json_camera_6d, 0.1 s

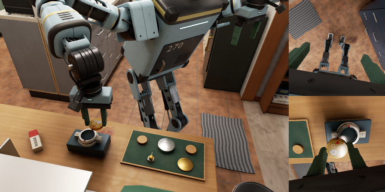R -152 80 666, -2 79 61, -100 -3 1, 43. L 392 -227 835, -3 79 62, -82 34 -47, 110. Base. Camera 600, 3 -79 -62
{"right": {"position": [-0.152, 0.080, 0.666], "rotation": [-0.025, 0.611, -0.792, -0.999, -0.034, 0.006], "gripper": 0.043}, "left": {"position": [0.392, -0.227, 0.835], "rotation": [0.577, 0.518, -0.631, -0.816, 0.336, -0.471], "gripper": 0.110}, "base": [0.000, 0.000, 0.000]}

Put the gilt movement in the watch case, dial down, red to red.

{"right": {"position": [-0.181, 0.089, 0.668], "rotation": [0.088, 0.614, -0.784, -0.996, 0.030, -0.088], "gripper": 0.033}, "left": {"position": [0.392, -0.227, 0.835], "rotation": [0.577, 0.518, -0.631, -0.816, 0.336, -0.470], "gripper": 0.110}, "base": [0.000, 0.000, 0.000]}
